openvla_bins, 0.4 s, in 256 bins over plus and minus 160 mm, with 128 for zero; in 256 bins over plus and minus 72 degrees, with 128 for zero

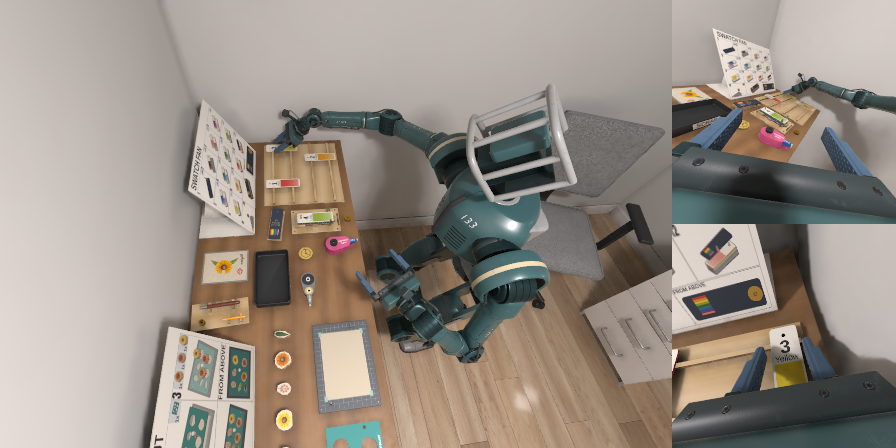R -252 -335 1371, -79 41 45, -13 -83 54, 51. L 115 116 918, -56 -67 48, 82 -49 29, 110. Base. Camera 1004, 7 -55 -83

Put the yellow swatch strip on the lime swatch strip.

126 129 129 128 128 128 118 128 128 128 128 128 128 255 128 128 128
